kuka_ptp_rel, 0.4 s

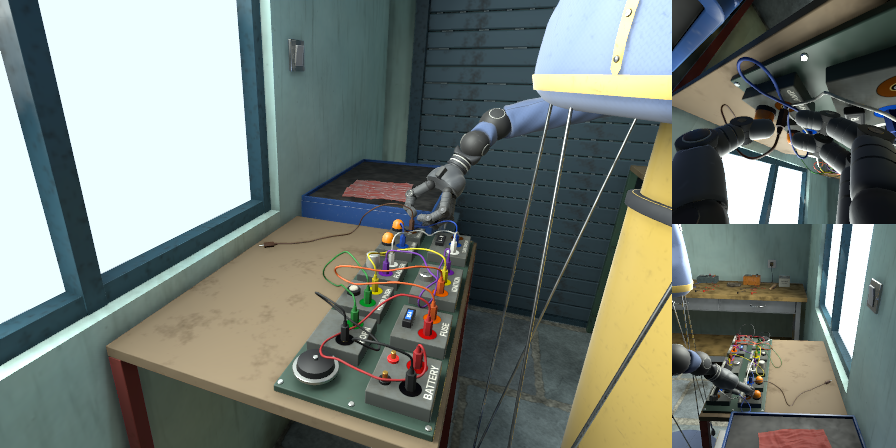R joints -58 17 31 129 -42 -17 -76, 271 -426 71, 64 23 -74, -46 88 -13, 22, tips 0 -23 159, 15 22 160, -15 21 160. Torso joints 930. Base. Camera 600 580 453, -10 -93 -36, -99 10 1

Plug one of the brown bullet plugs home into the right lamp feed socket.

PTP_REL {A1 1.58, A2 11.15, A3 -1.97, A4 5.44, A5 -11.06, A6 -14.06, A7 9.78}
GRIP(20.3)
